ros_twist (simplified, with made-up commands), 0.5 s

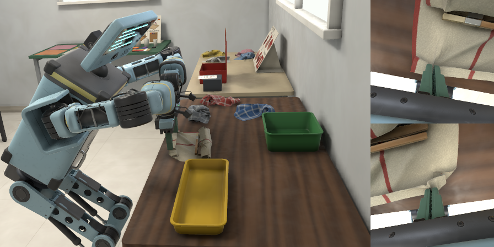R 423 -82 38, 3 0 -100, 6 -100 0, 2. L 419 96 36, 4 0 -100, -1 -100 0, 3. Base. Camera 674 -1431 645, -13 93 -35, 99 11 -6

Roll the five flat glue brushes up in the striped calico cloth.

right_twist: {linear: {x: 0.003, y: 0.002, z: 0.085}, angular: {x: 0.00, y: -0.02, z: -0.01}}
right_gripper: {position: 0.003}
left_twist: {linear: {x: 0.007, y: -0.003, z: 0.086}, angular: {x: 0.00, y: -0.01, z: 0.00}}
left_gripper: {position: 0.003}
cmd_vel: {linear: {x: 0.000, y: 0.000}, angular: {z: 0.000}}
